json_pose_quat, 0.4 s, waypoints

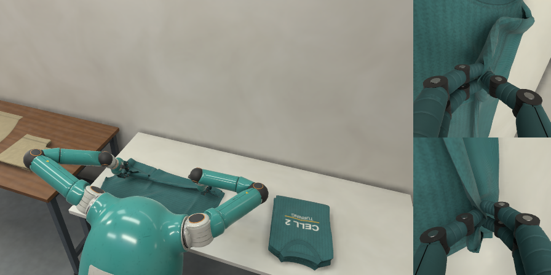R 526 -129 54, 53 -6 -85, 84 -11 53, 0, tips 0 -8 146, 12 6 148, -12 5 148. L 462 318 92, 57 -6 -82, 82 5 57, 0, tips 0 7 146, 12 -5 147, -12 -5 147. Base. Camera -663 -497 1319, 76 24 -60, 32 -95 2
{"right": {"position": [0.526, -0.129, 0.054], "rotation": [0.205, 0.721, 0.635, 0.187], "gripper": 0.000, "thumb": [0.000, -0.008, 0.146], "index": [0.012, 0.006, 0.148], "middle": [-0.012, 0.005, 0.148]}, "left": {"position": [0.462, 0.318, 0.092], "rotation": [0.237, 0.664, 0.686, 0.183], "gripper": 0.000, "thumb": [0.000, 0.007, 0.146], "index": [0.012, -0.005, 0.147], "middle": [-0.012, -0.005, 0.147]}, "base": [0.000, 0.000, 0.000]}

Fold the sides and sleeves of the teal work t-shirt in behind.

{"right": {"position": [0.520, -0.128, 0.045], "rotation": [0.218, 0.717, 0.631, 0.200], "thumb": [0.000, 0.008, 0.138], "index": [0.012, -0.009, 0.141], "middle": [-0.012, -0.009, 0.141]}, "left": {"position": [0.444, 0.320, 0.052], "rotation": [0.238, 0.665, 0.684, 0.184], "thumb": [0.000, -0.011, 0.137], "index": [0.012, 0.007, 0.141], "middle": [-0.012, 0.008, 0.141]}}
